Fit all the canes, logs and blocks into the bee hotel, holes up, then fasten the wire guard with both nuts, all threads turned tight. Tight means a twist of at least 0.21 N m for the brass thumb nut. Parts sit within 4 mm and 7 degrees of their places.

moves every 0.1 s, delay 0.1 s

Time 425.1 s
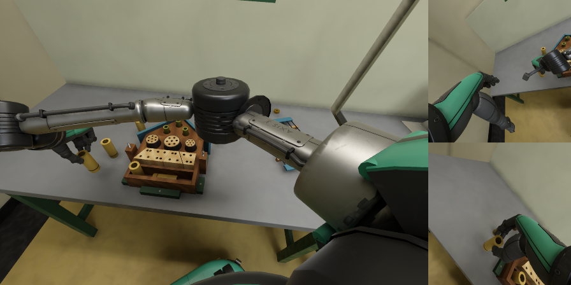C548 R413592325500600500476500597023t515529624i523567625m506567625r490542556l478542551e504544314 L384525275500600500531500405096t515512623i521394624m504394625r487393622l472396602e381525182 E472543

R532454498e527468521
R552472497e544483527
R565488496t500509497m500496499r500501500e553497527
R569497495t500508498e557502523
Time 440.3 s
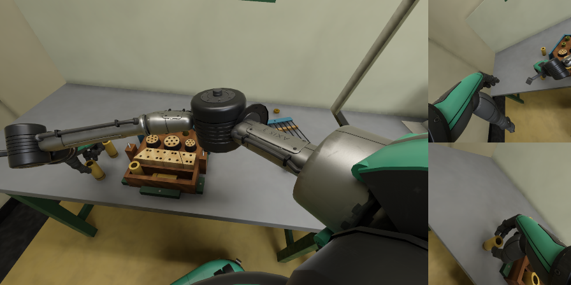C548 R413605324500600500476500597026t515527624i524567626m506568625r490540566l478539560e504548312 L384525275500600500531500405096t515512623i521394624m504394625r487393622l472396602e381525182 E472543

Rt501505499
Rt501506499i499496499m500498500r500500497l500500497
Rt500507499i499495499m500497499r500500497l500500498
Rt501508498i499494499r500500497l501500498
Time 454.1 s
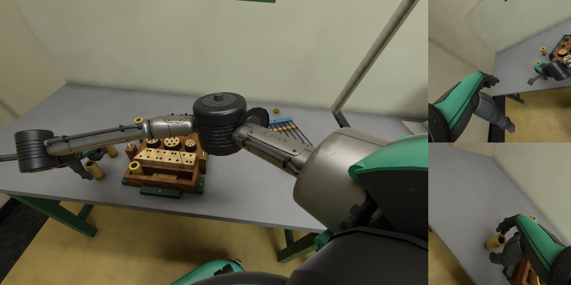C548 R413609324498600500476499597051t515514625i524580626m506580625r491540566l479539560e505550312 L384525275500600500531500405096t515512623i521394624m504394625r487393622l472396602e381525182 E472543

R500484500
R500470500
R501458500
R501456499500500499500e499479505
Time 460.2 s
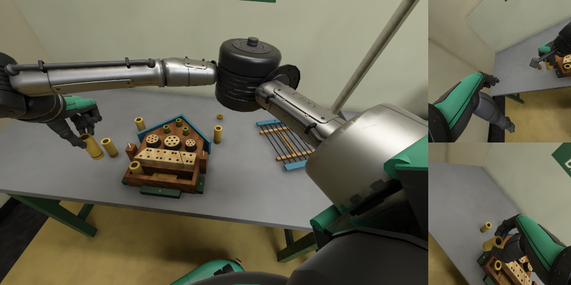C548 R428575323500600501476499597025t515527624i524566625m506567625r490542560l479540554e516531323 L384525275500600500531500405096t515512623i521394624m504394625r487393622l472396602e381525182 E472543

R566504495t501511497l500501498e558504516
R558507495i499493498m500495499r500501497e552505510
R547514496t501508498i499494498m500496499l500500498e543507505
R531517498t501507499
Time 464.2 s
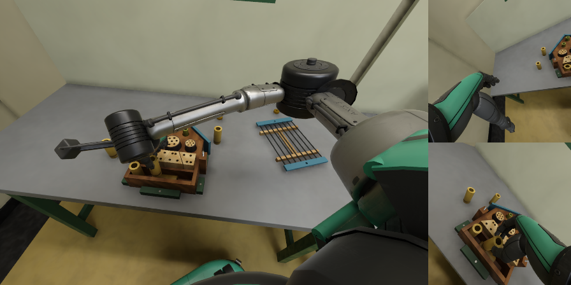C547 R461594322501600502476499597023t515528624i524565625m506567625r490543557l478542551e545541330 L384525275500600500531500405096t515512623i521394624m504394625r487393622l472396602e381525182 E472543

hold
R501504500
R501509500
R501514500e499503500
R500516500
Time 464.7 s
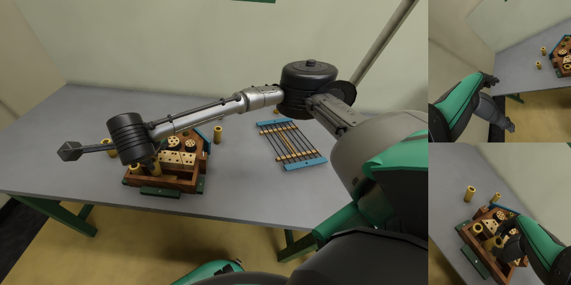C547 R461596322501600502476499597023t515528624i524565625m506567625r490543557l478542551e546542329 L384525275500600500531500405096t515512623i521394624m504394625r487393622l472396602e381525182 E472543

R500512500
hold
hold
Rt500510498i499494499m500497499r500500499
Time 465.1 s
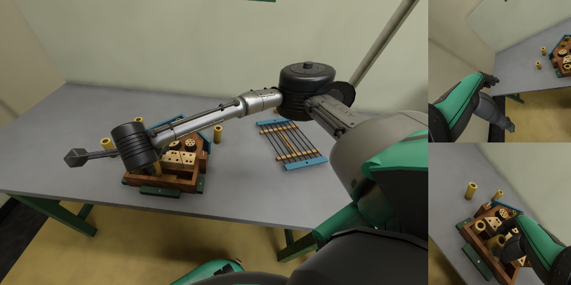C548 R461599321501600502476498597023t515528624i524565625m506566625r490543557l478542551e545542329 L384525275500600500531500405096t515512623i521394624m504394625r487393622l472396602e381525182 E472543

hold
hold
R500495500
R500489500t501509498i499495499
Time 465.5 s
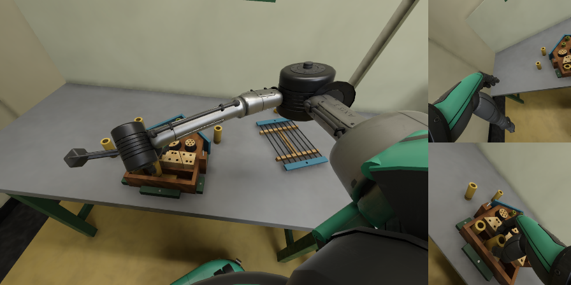C548 R461599321501600502476498597023t515528624i524565625m506567625r490543556l478542551e545542329 L384525275500600500531500405096t515512623i521394624m504394625r487393622l472396602e381525182 E472543

R500480500t501508498m500498500
R500476500t501507499i499496499r500500501
R500481500t501506499m500498500l501499501
R500488500t501505499r500499502l501499502
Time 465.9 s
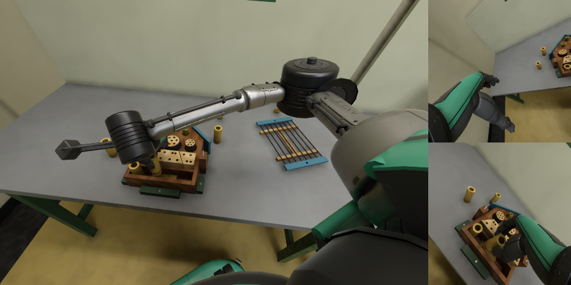C548 R461593321501600502476499597024t515528624i524565625m506567625r490543556l478542551e545540330 L384525275500600500531500405096t515512623i521394624m504394625r487393622l472396602e381525182 E472543

R501494500t501504499i500497499m500499499r500499502
R500496500t501503499r500499503l500499502
Ri500498500r500499503l500499503
Rt501505499i499497500m500499500
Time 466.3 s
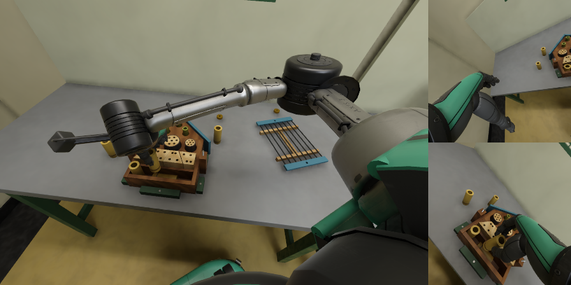C548 R461589321501600502476499597024t515527625i524565625m506567625r490542559l478541553e546539330 L384525275500600500531500405096t515512623i521394624m504394625r487393622l472396602e381525182 E472543

Rt501509498i499495499m500497500l501500500
Rr500501498l501501498
hold
Rt501507499m500498499r500501498l500501498
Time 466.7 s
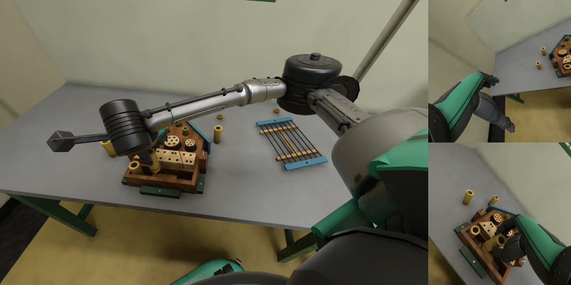C548 R461589321501600502476499597024t515527624i524565626m506567626r490541561l479540554e545539330 L384525275500600500531500405096t515512623i521394624m504394625r487393622l472396602e381525182 E472543

R500498500t501505499i499496499m500499499
R500491500i500497499l500500501
R498482500t500504499r500499501l500499502e498489501
R486471500m500499500r500499502e486484500
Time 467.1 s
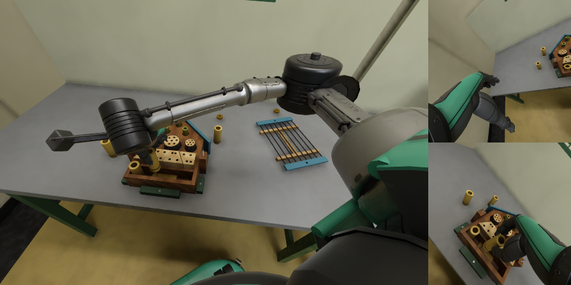C548 R461588321501600502476499597024t515527625i524565626m506567625r490542559l479541553e545538330 L384525275500600500531500405096t515512623i521394624m504394625r487393622l472396602e381525182 E472543

R471465502t500505499e472483498
R452473503t501507499i499496499m500498500e456488494
R439487504500500501500r499501499l501500499e446493489
R432496503501500502500e443497484
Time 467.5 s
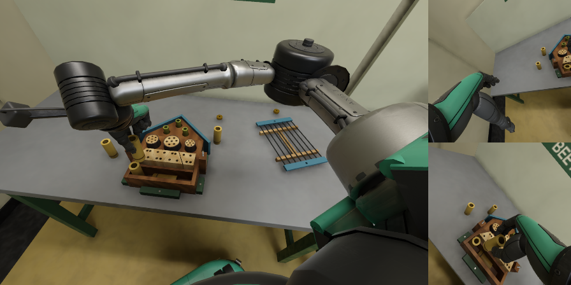C547 R450577323501600502476499597024t515527624i524565625m506567625r490541560l478540555e535533329 L384525275500600500531500405096t515512623i521394624m504394625r487393622l472396602e381525182 E472543

R431501504t501506499e443498478
R434510504t501504499i499497499m500499499e447503474
R441522504502500502500r500500501l500500501e453508472
R462542502t501503499r500499502l500500502e469519479
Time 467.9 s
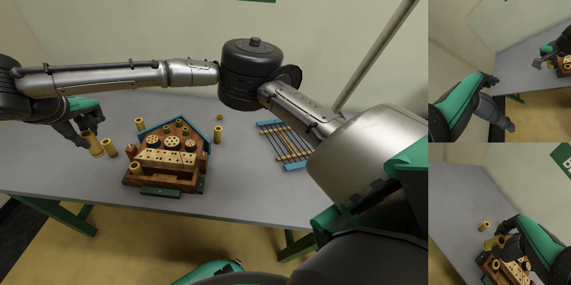C548 R423577324500600502476498597024t515527625i524565625m506567626r490542559l479540554e512532320 L384525275500600500531500405096t515512623i521394624m504394625r487393622l472396602e381525182 E472543

R484555501t500505499e488525489
R498556501501500502500t501508498i500496499m500498499e500530496
R501546501t501510498i500495499m500497499r500501498l501500498e503532496
R501531501t501510498l501501498
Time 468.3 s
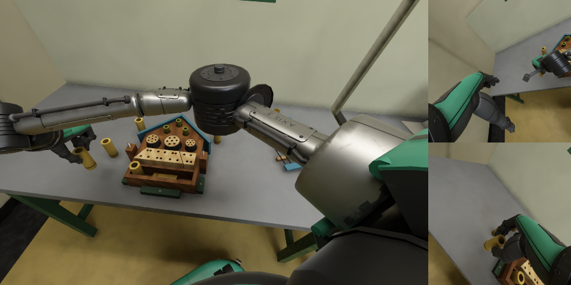C548 R413596324499600504476496597024t515527624i524565625m506567625r490541561l478540556e504541314 L384525275500600500531500405096t515512623i521394624m504394625r487393622l472396602e381525182 E472543

R500518500i499494499m500496499r500501497l501501498
R500508500r500501497l500501498
R501504500t501508498m500497499
R501502500t501507499i499496499m500498500
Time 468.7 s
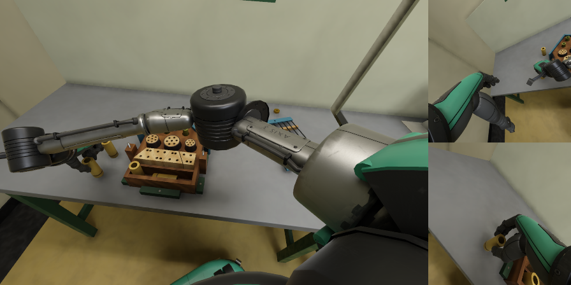C548 R413605325498600504476496597023t515528624i524565626m506567625r490542558l479541553e504547313 L384525275500600500531500405096t515512623i521394624m504394625r487393622l472396602e381525182 E472543

Rt501506499
Rt500505499i499497499m500499500r500499501l500499501
Rt500504499r500499503l501499502
Rt500503499i499497499l501499503
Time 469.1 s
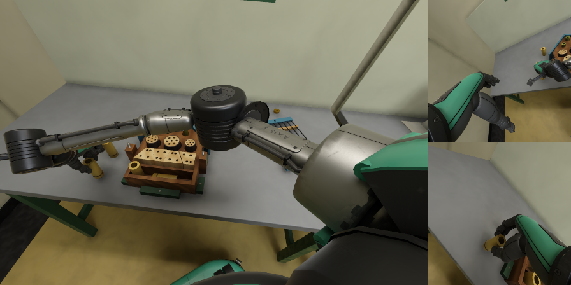C548 R413606325498600504476496597024t515527625i524565626m506567625r490542557l478541552e504547313 L384525275500600500531500405096t515512623i521394624m504394625r487393622l472396602e381525182 E472543

Ri500498499r500499503
R500500500m500499500r500499503l500499502
R500502500500500499500t501506499i500497499r500500502
R499505500499500497500t501508498i499496499m500497499r500501500l500500499
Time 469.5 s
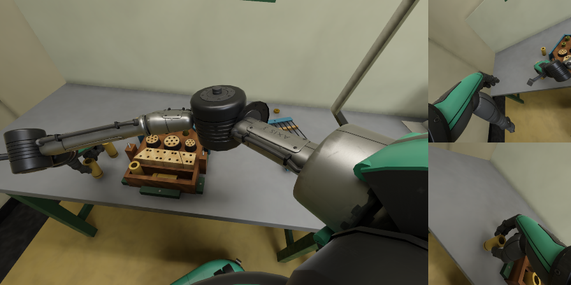C548 R413606325498600504476496597025t515527624i524566625m506567625r490541561l479540555e504547313 L384525275500600500531500405096t515512623i521394624m504394625r487393622l472396602e381525182 E472543

R499506499t501509498i499495499r500501497
R499505499l501501498
R500503500r500500497l501501498
Rm500496499r500501498
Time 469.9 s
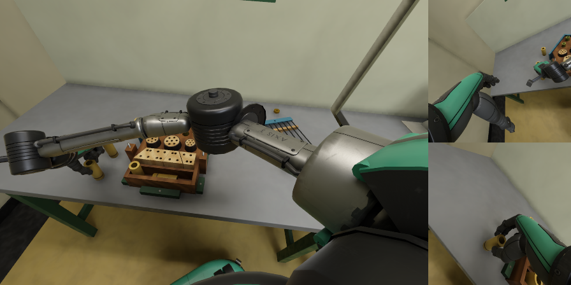C548 R412608324501600503476497597024t515528624i524565625m506567625r490542560l479540554e502548311 L384525275500600500531500405096t515512623i521394624m504394625r487393622l472396602e381525182 E472543

hold
hold
R500500500t500504499i500498499m500498499
Rt500501500i500501500m500501500r500499500
R500500500500500499500t500499500
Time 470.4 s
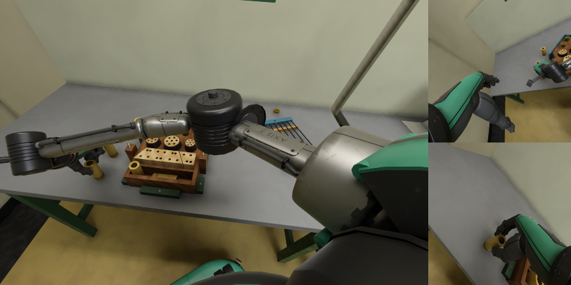C548 R412608325501600503476497597024t515527624i524565625m507567626r490542558l479541553e502548311 L384525275500600500531500405096t515512623i521394624m504394625r487393622l472396602e381525182 E472543

Rt500498500i500502500m500502500
Rt500498500i500502500m500502500
Rt500497500i500503500m500503500
Rt500492500i500508500m500508500r500500502l500499502
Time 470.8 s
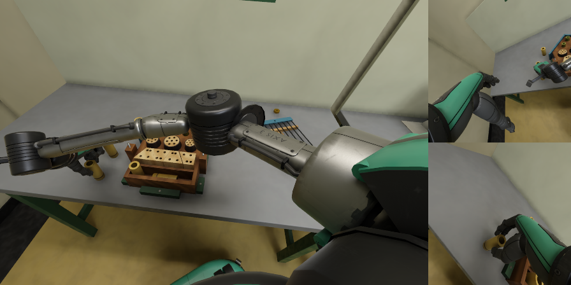C548 R412608324502600503476497597028t515525624i524568625m507569626r490541558l479541553e502548311 L384525275500600500531500405096t515512623i521394624m504394625r487393622l472396602e381525182 E472543

Rt500489500i500511500m500510500
Rl501498503
Rr500500502l501498503
hold
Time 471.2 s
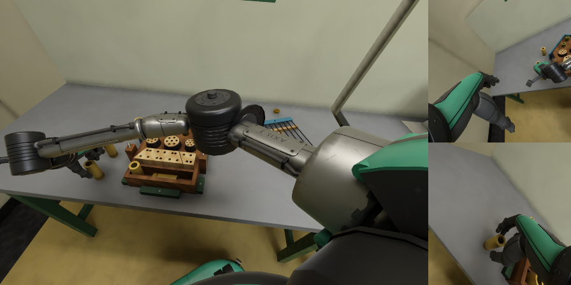C548 R412608325502600503476497597048t515516624i524578625m507579626r490541560l479539555e502548311 L384525275500600500531500405096t515512623i521394624m504394625r487393622l472396602e381525182 E472543

Rr499500502l500500502
Rr499500502
Rl500500501
Rr500500502l500500501
hold
Rr500500502l500501501
Rr500499501
Rr500499501
R501496499
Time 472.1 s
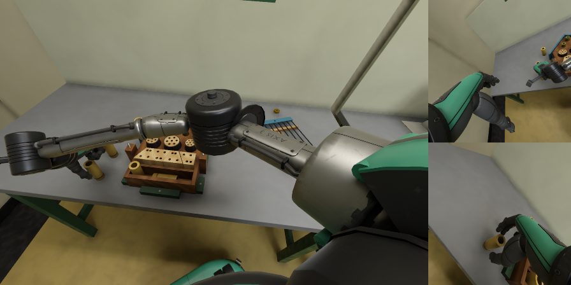C548 R412608325502600503476497597051t515514624i524579625m507580626r490541565l479539559e502548311 L384525275500600500531500405096t515512623i521394624m504394625r487393622l472396602e381525182 E472543

R501489499500500501500
R500476499
R500462499
R500456499499500501500
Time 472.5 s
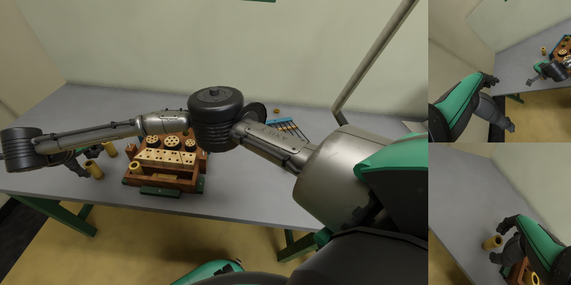C548 R413604324501600503476497597051t515514624i524579625m507580626r490540566l479539559e503547312 L384525275500600500531500405096t515512623i521394624m504394625r487393622l472396602e381525182 E472543

R500458500498500501500e503479506
R500467500
R500477500498500500500
R500488500
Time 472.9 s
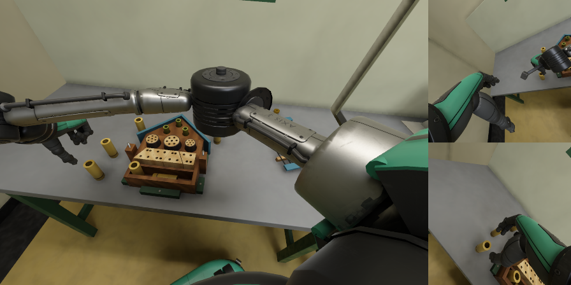C548 R412588324500600502476498597051t515514624i524579625m507580626r490540566l479539559e503539314 L384525275500600500531500405096t515512623i521394624m504394625r487393622l472396602e381525182 E472543

hold
hold
hold
R501506500t500503500i499497500m500497500
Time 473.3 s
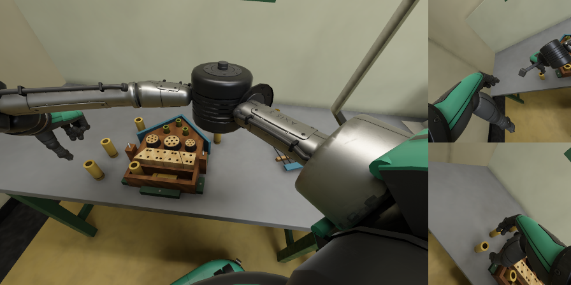C548 R412585324500600500476500597051t515514624i524579625m507580626r490540566l479539559e503538314 L384525275500600500531500405096t515512623i521394624m504394625r487393622l472396602e381525182 E472543

R501514500i499498500m500498499
R501524500t500508499i499496500m500496499r500500498l500500499
R500528500t500501500i501500500m500499500r500500501l501500500
R500523500t500504500i500498500m500497500r501500500
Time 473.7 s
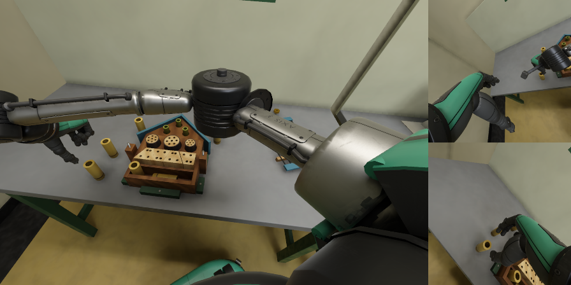C548 R413591324500600500476500597043t515519624i523576625m507577625r490540565l478539559e504541314 L384525275500600500531500405096t515512623i521394624m504394625r487393622l472396602e381525182 E472543

R500513500t500498500i501500500m500500501r500500501l500500501
R501506500t500499500
R501503500m500501500
hold
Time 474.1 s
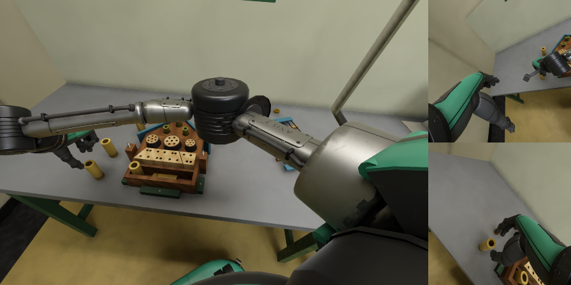C548 R413597324500600500476500597043t515518624i524576625m507576626r490540566l478539560e504544314 L384525275500600500531500405096t515512623i521394624m504394625r487393622l472396602e381525182 E472543

R500501500i499500500
hold
hold
hold
R499505500t500502500i500499500m500499500
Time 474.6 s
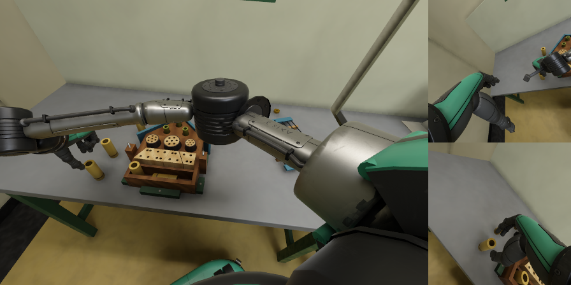C548 R413597324500600500476500597043t515518624i523576625m507576625r490540566l478539560e504544314 L384525275500600500531500405096t515512623i521394624m504394625r487393622l472396602e381525182 E472543

R499511500499499500500t500506500i500497500m500497500r500500499l501500499
R499517500t500503500i500496500m500496500r500500501l501500500
R499517501500500500500t500504500i500498500m500498500r500500499l500500499
R500514500t500501500i500499500m500498500r500500501l500500501
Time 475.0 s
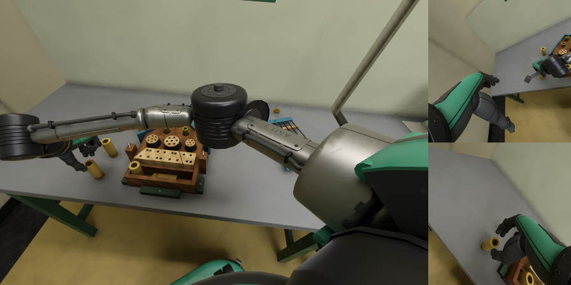C548 R412602324500600499475501597036t515522624i523573625m507573625r490540566l479539559e504546313 L384525275500600500531500405096t515512623i521394624m504394625r487393622l472396602e381525182 E472543

R500509500i500499500
R500504500t500506499i500496500m500496499r500500499l500500499e499498500
Rt500501500i501500500m500499500r500500499l500500499
Rt500506499i500498499m500497499
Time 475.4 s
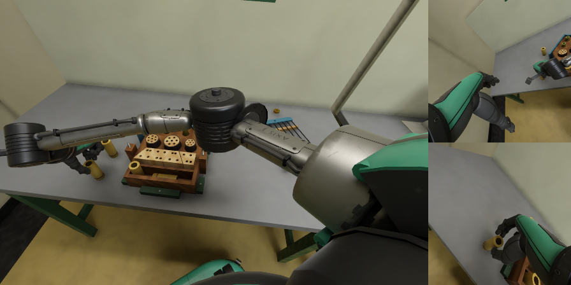C548 R412606324500600500476500597030t515525624i523571625m507570625r490540566l478539559e503548312 L384525275500600500531500405096t515512623i521394624m504394625r487393622l472396602e381525182 E472543

Rt500500501i500498500m500499500r500500501l500500501
Rt500503500i500496500m500496500
hold
Rt500501500i500501500m500501500
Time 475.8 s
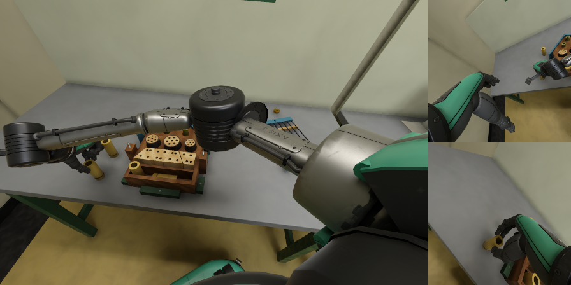C548 R412605324500600500476500597026t515527624i524568625m507568625r490540566l478539560e503547312 L384525275500600500531500405096t515512623i521394624m504394625r487393622l472396602e381525182 E472543

Rt500506499i500499500m500499500r500500499l501500499
Rt501511497i499496499m500496498r500500497l501500497
Rt501513496i499494498m499494498
Rt501511497r500500497l501500497
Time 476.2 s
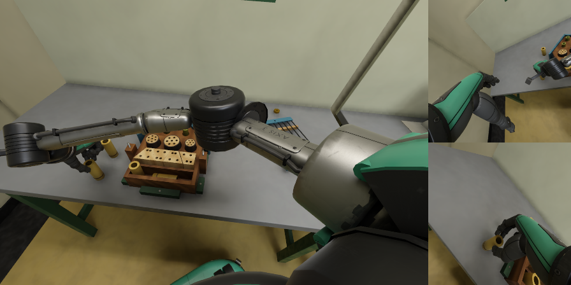C548 R412605324500600500476500597024t515530624i524568625m507568625r490540564l479539558e503547312 L384525275500600500531500405096t515512623i521394624m504394625r487393622l472396602e381525182 E472543

Rt501512497i499493499m500493498r500500497l501501497
Rt500509498i499494499m500494498
Rt500507499i500496500m500496499r500500497l500500498
Rr500500497l500500498
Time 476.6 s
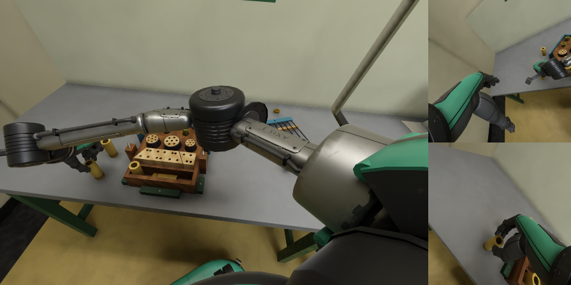C548 R412605324500600500476500597023t515529624i523567625m506568625r490540561l479540555e503547312 L384525275500600500531500405096t515512623i521394624m504394625r487393622l472396602e381525182 E472543

Rt500508498l500500498
Rr500501498l500501498
hold
R501499500t500506498i499497499r500501498l500501499
R501494500r500501499l500501499
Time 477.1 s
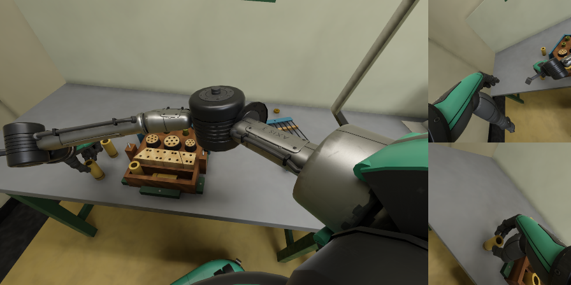C548 R412605324500600500476500597023t515529624i524567625m506568625r490541558l479541552e503547312 L384525275500600500531500405096t515512623i521394624m504394625r487393622l472396602e381525182 E472543

R500486500
R500470500t500508498r499501499
R501456500i500496499r499501499
R504443500e503473507
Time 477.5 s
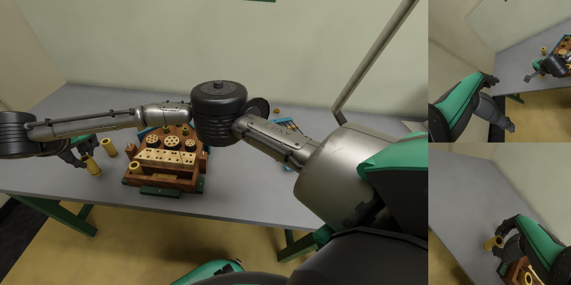C548 R412597324500600500476500597023t515529624i524567625m506568625r490542556l478541551e503545313 L384525275500600500531500405096t515512623i521394624m504394625r487393622l472396602e381525182 E472543

R512441499r500501499e508463511
R532453497t501509498i499496499e525468520
R552472496t501510498m500495499e543483527
R565487496t501512497i499495499m500494498e554496528
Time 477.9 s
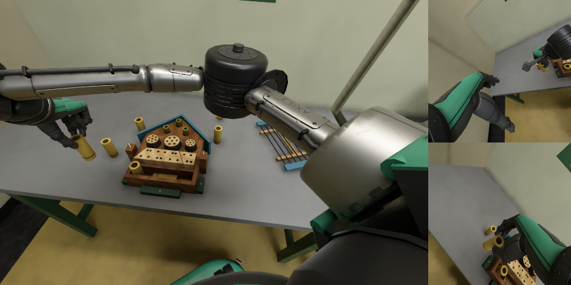C547 R421577324500600500476500597023t515529624i524567625m506568625r490543556l478541551e508533318 L384525275500600500531500405096t515512623i521394624m504394625r487393622l472396602e382525182 E472543

R569496496i499494499e556501523
R568502496t501512497m500493498e558504518
R564505495e555504512
R553511495
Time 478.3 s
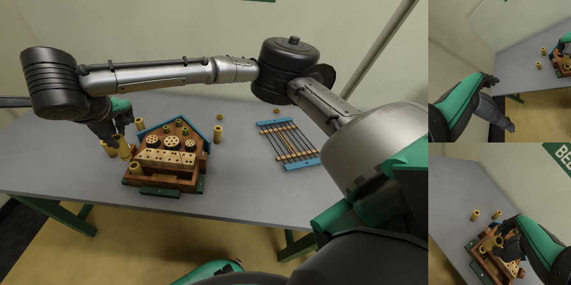C548 R447575322499600500476499597023t515530624i524567625m506568625r490543556l478541551e531532328 L384525275500600500531500405096t515512623i521394624m504394625r487393622l472396602e381525182 E472543

R540516496t501511497m500494498
R524517498t501510497
R511513500t500506499i499497499m500496499
R502507500t500505499
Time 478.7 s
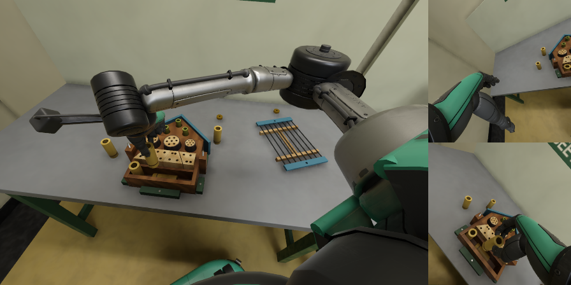C548 R462581321499600500476500597023t515529624i524567625m506567625r490543556l478541551e546535330 L384525275500600500531500405096t515512623i521394624m504394625r487393622l472396602e381525182 E472543

R500504500500500499500m501497499r500500501
Rl500500501
R501501500
hold
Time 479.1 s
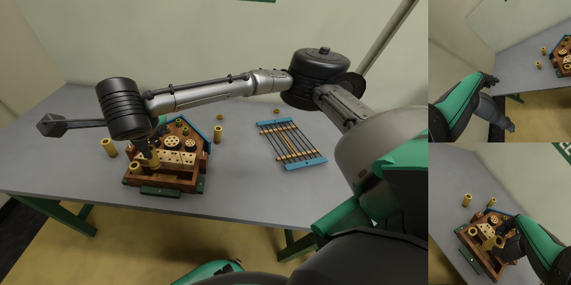C548 R462582321500600500476500597024t515528624i523567625m507568625r490543557l478541552e547536330 L384525275500600500531500405096t515512623i521394624m504394625r487393622l472396602e381525182 E472543

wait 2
R500502499
R499505499501500499500
R499509499
R499512500
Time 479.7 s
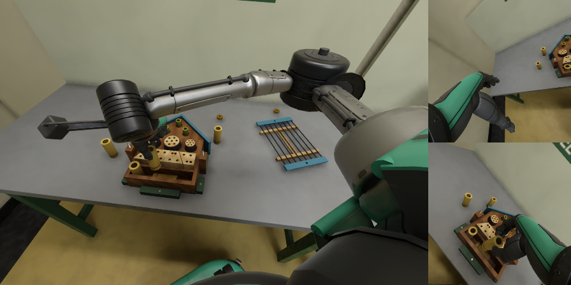C548 R462583321501600500476500597024t515528624i523567625m507568625r490543557l478542552e547537330 L384525275500600500531500405096t515512623i521394624m504394625r487393622l472396602e381525182 E472543

R499512500
R498511500
R498507500
R498504500
